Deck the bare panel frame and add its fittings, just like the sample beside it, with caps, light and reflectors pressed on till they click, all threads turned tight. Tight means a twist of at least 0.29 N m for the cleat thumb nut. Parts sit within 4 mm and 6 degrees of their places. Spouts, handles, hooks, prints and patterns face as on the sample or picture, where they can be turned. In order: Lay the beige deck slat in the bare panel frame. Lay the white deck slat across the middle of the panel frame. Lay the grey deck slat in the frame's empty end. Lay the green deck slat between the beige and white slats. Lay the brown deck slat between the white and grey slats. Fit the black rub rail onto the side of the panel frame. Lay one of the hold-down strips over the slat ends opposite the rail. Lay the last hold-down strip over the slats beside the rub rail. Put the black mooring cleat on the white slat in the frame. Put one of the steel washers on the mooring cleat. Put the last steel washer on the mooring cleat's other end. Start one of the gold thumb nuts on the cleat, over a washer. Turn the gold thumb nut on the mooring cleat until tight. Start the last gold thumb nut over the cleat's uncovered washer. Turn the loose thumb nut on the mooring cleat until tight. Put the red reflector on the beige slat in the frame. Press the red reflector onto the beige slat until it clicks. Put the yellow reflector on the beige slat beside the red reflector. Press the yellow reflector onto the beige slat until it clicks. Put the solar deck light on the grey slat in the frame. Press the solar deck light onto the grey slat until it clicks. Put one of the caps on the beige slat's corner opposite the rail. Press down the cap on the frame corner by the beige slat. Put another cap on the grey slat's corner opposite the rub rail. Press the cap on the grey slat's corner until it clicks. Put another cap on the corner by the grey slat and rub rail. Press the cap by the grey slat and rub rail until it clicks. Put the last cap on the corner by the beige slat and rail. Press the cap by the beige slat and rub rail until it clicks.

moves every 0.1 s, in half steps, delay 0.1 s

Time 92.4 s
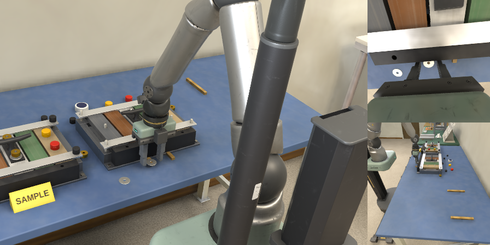C531 R499698522500600500584500555042e533562490

R500500500
R500500500500500500474
hold
R500500500
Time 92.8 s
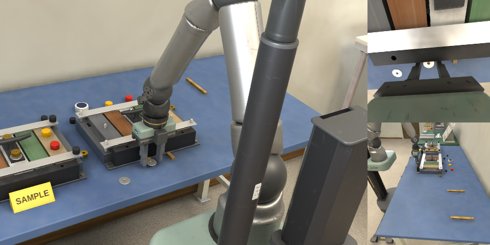C531 R499698522500600500584500555027e533562490

hold
hold
hold
R500488500
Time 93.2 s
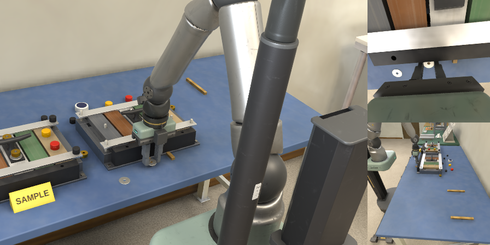C531 R499698522500600500584500555027e533562490

R500472500
R497448507
R496430518
R489430543
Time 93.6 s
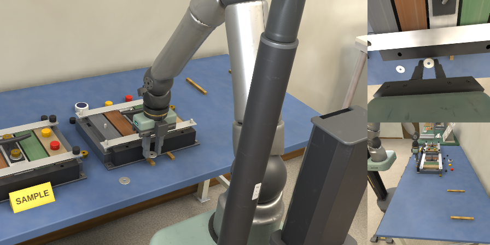C531 R499688524500600500584500555027e538558484

R482440567
R475456582
R474468587
R474486585
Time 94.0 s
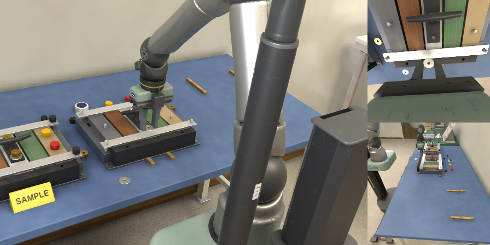C531 R494677541500600499584500555027e538560488

R479500574
R487514544
R494522516
R498516504
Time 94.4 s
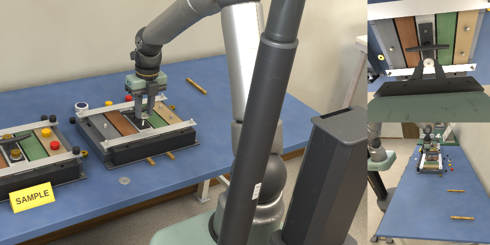C531 R490679551500600499584500555027e535565496

hold
hold
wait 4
R500504497e505502507
R500508497
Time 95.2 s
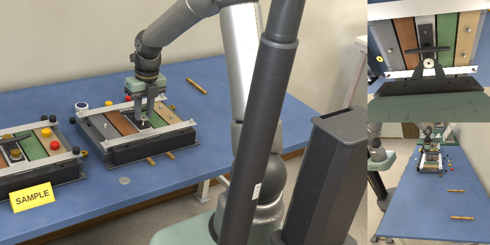C531 R490680551500600500584500555027e535565497

R500512500
R500514500
R500514500
R500516500
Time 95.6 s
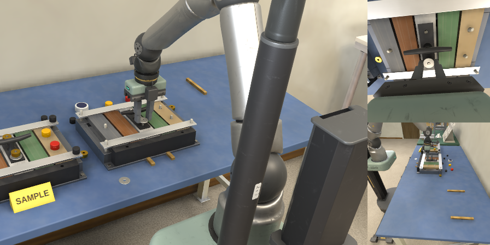C531 R490683551500600500584500555027e535566498

R500516500
R500512500
R500506500
hold
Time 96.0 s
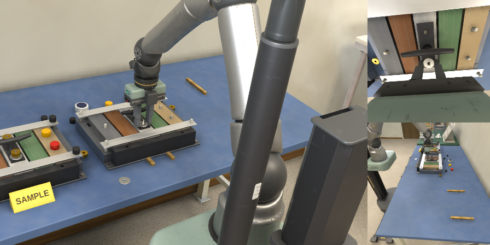C531 R490686551500600500584500555027e534567500

hold
R500502500500500500511
hold
hold
R500500500
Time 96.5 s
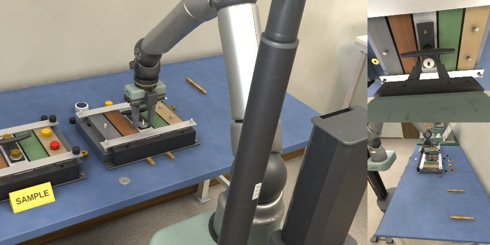C531 R490686551500600500584500555038e534567500

R500490500
R500476500
R497464485
R494454460
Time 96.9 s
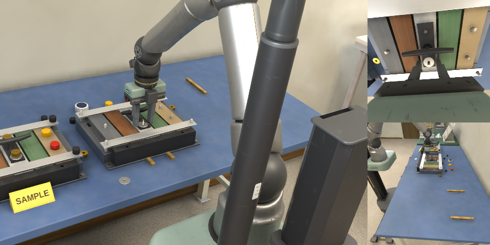C531 R490683551500600500584500555038e535565497

R488466432500500500503
R485496410
R483518397
R482522392
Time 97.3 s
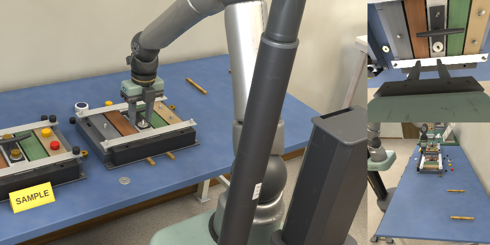C531 R488678534500600500584500555041e536559485

R481524393
R482526395
R484536406500498500503
R488552425
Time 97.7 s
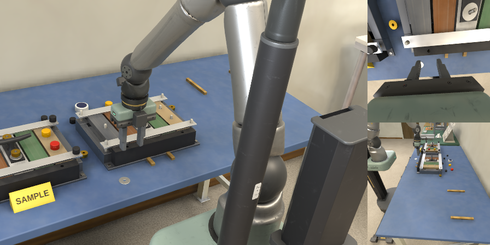C531 R484684511500600500584500555042e533557478

R491556450
R495546476
R498528494
R500512500
